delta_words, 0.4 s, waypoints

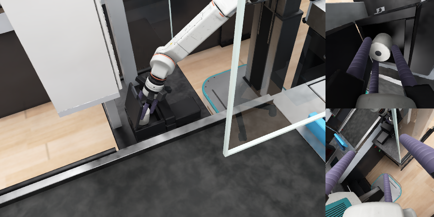R 30 640 1278, -8 60 -80, -96 -27 -10, 116. L -162 961 824, -42 89 -17, 83 45 33, 56. Camera 987, -7 75 65, 100 9 0

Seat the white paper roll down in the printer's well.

R away 2 tipaway 0 L left 6 down 28 near 1 tipaway 1 tipright 3 close 10
